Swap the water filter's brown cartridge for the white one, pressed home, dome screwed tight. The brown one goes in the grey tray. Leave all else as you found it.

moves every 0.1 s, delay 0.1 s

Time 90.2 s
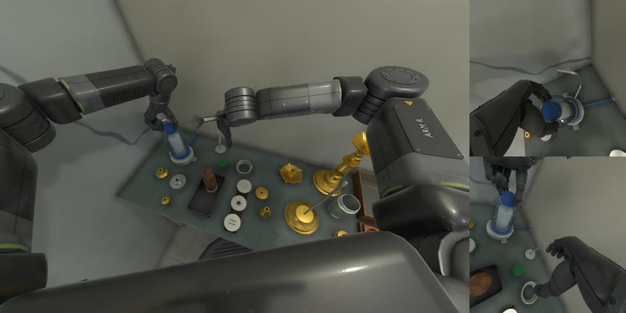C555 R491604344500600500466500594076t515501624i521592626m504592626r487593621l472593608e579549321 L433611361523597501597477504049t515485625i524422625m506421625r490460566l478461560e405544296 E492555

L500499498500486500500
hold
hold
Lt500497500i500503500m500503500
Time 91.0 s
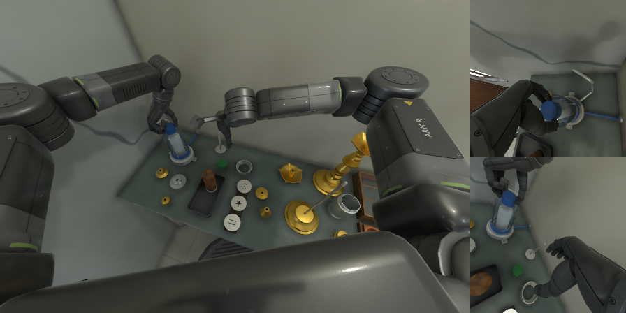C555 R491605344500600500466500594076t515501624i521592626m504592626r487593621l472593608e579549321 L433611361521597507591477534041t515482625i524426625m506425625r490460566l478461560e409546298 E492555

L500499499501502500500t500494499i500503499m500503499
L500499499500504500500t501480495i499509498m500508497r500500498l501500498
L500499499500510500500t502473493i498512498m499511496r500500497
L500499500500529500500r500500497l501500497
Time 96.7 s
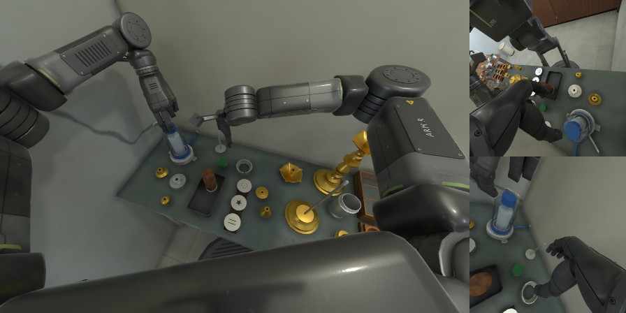C555 R491603344500600500466500594076t515501624i521592626m504592626r487593621l472593608e579549321 L441588348490597520453478585081t515501624i523405625m506405625r490460566l479461559e403542294 E492555

hold
hold
hold
hold
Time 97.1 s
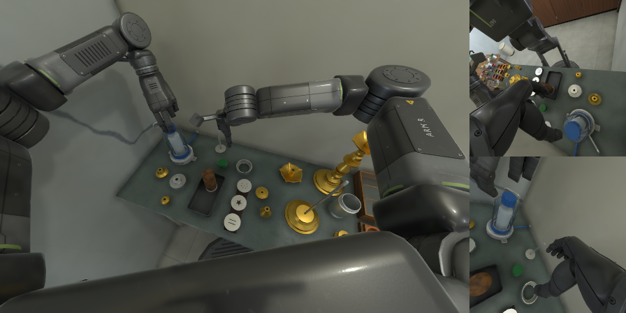C555 R491603344500600500466500594076t515501624i521592626m504592626r487593621l472593608e579549321 L441588348490597520453478585081t515501624i523405625m506405625r490460566l479461559e403542294 E492555

done
